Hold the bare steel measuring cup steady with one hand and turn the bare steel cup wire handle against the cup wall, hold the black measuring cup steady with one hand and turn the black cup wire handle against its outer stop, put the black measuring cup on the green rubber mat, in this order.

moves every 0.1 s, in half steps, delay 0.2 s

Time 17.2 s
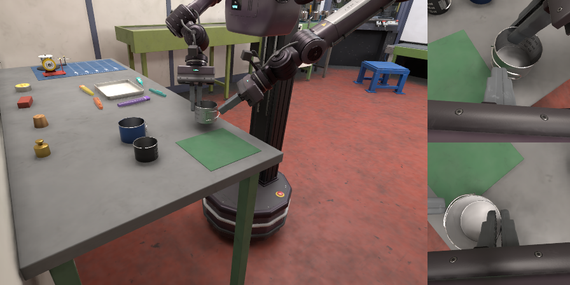C529 R487578438500588453400499498006e467526544 L505576434423564498498500600000e619487447

L502498499
L503498492
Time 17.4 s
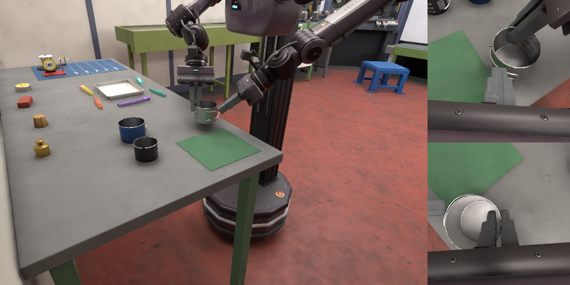C529 R487578439500588453400499498006e467526545 L505576435423564498498500600000e619487447

L514490487
L525480488
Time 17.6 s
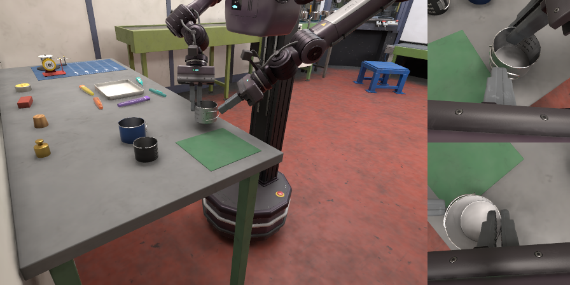C529 R487578438500588453400499498006e467526544 L505576434423564499498500600000e619486447

L539468493
L547460500e531464532
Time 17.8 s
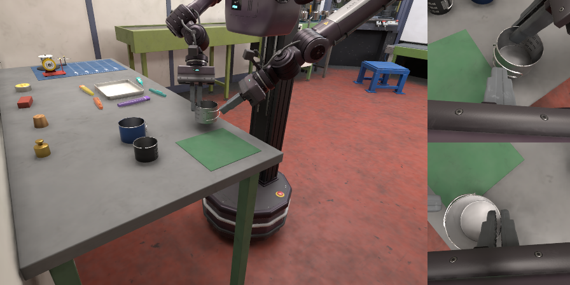C529 R487578438500588453400499498006e467526544 L508574432423564499498500600000e621484448

L542464505e528468531
L529474504
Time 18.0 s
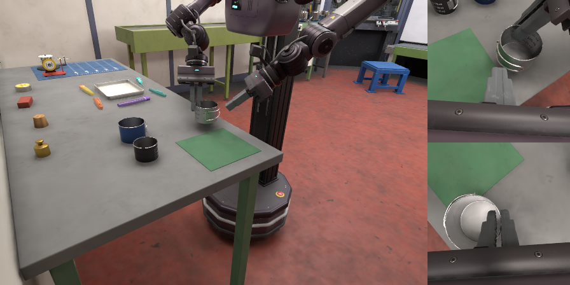C529 R487578438501588453400499498006e467526544 L512571431423564499498500600000e622481450

L515488504500500500500
hold
